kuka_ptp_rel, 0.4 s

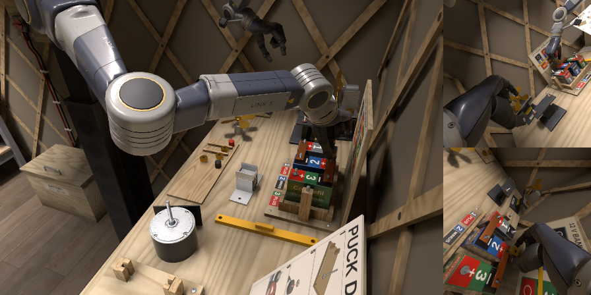R joints 23 65 -86 66 83 -45 -55, 587 0 151, 31 -2 -95, 8 100 0, 9, tips 15 30 124, 15 63 125, 7 45 62, -11 43 56, -22 42 51. L joints 20 99 131 116 -59 -116 -164, 365 346 260, 48 -21 -85, -78 35 -52, 31, tips 15 -15 125, 15 -78 125, 6 -43 74, -10 -41 66, -22 -39 59. Torso joints 711. Base. Camera 579 -625 574, -34 75 -57, 92 38 -5

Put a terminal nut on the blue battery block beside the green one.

R: PTP_REL {A1 -0.43, A2 -0.04, A3 0.27, A4 -0.69, A5 0.21, A6 -0.03, A7 -0.43}
R: GRIP(0.0)
L: PTP_REL {A1 -0.01, A2 0.00, A3 0.02, A4 -0.08, A5 0.04, A6 0.08, A7 0.09}
L: GRIP(30.3)
